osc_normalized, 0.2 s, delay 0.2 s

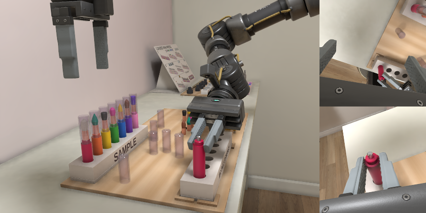R 446 130 113, 31 85 -42, 94 -35 0, 22. L 623 212 274, 0 0 -100, 0 -100 0, 110. Base. Camera 424 650 315, 18 -95 -24, -98 -18 -4

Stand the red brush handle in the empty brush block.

[-0.002, 0.001, -0.033, -0.014, 0.001, 0.000, 0.78, 0.000, 0.000, 0.000, 0.000, 0.000, 0.000, -1.00, 0.000, 0.000, 0.000]
